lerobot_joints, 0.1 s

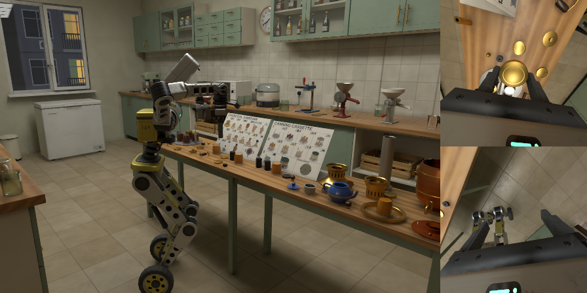R joints -6 122 24 115 126 -89 34, 335 -322 300, 0 0 -100, 0 -100 0, 110. L joints 79 118 -67 108 -81 101 -59, 207 553 219, 0 -1 -100, -77 -63 0, 57. Torso joints 325. Base. Camera 298 -1813 616, 2 97 -25, 100 -3 -1
{"right_j1.pos": -6.4, "right_j2.pos": 122.3, "right_j3.pos": 23.7, "right_j4.pos": 115.4, "right_j5.pos": 125.6, "right_j6.pos": -89.1, "right_j7.pos": 33.8, "right_grip.pos": 100, "left_j1.pos": 79.3, "left_j2.pos": 117.8, "left_j3.pos": -67.1, "left_j4.pos": 107.8, "left_j5.pos": -80.7, "left_j6.pos": 101.2, "left_j7.pos": -58.9, "left_grip.pos": 52, "t1.pos": 324.6, "forward.pos": 0.0, "left.pos": 0.0, "turn_left.pos": 0.0}

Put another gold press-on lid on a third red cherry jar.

{"right_j1.pos": -6.3, "right_j2.pos": 122.4, "right_j3.pos": 23.7, "right_j4.pos": 115.4, "right_j5.pos": 125.6, "right_j6.pos": -89.1, "right_j7.pos": 33.8, "right_grip.pos": 100, "left_j1.pos": 77.1, "left_j2.pos": 123.4, "left_j3.pos": -67.7, "left_j4.pos": 102.2, "left_j5.pos": -80.3, "left_j6.pos": 99.6, "left_j7.pos": -71.8, "left_grip.pos": 42, "t1.pos": 324.8, "forward.pos": 0.0, "left.pos": 0.0, "turn_left.pos": 0.0}
